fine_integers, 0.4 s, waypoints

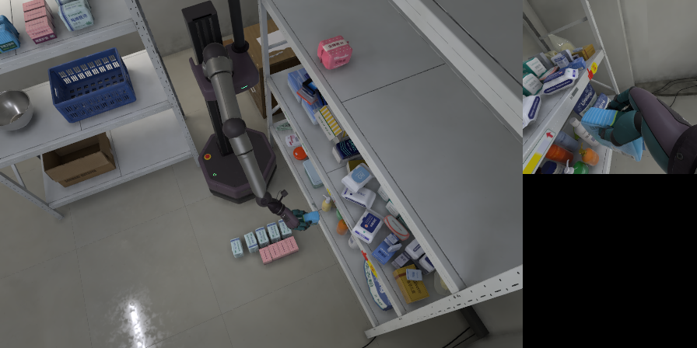R 779 135 768, 9 81 -58, 99 -11 0, 28, tips 16 23 125, 21 65 126, 4 66 126, -13 62 123, -28 62 110. Camera 1296 -212 2365, -46 13 -88, 38 92 -6
77922,13489,76762,-17566,-15685,-8984,2757,1611,2296,12506,2099,6547,12593,412,6557,12616,-1319,6190,12271,-2759,6174,10960

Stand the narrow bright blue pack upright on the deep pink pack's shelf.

76259,12364,93709,-17213,-16046,-8758,1262,1480,2796,12448,2103,6441,12572,449,6336,12466,-1276,5879,12181,-2705,6162,10945
